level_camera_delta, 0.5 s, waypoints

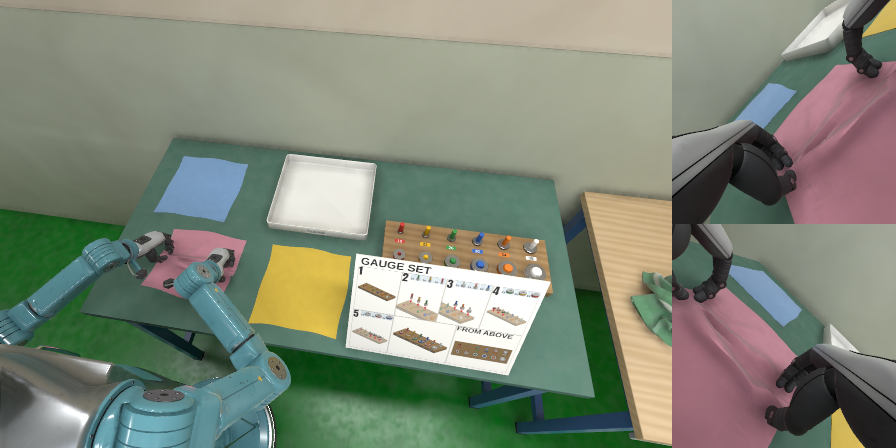R -349 980 431, -1 100 1, 16 -1 99, 30, tips 15 26 123, 21 68 124, 4 73 124. L -541 981 486, 0 100 1, -33 1 -95, 10, tips 16 -41 119, 20 -62 123, 4 -69 123. Base. Camera 1834, -2 86 52, 100 2 0

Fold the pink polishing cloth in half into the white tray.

R501504501500500500492t500505501i500498500m500496501 L500502500500500500498t500503503i500502500m500506500 B500500500
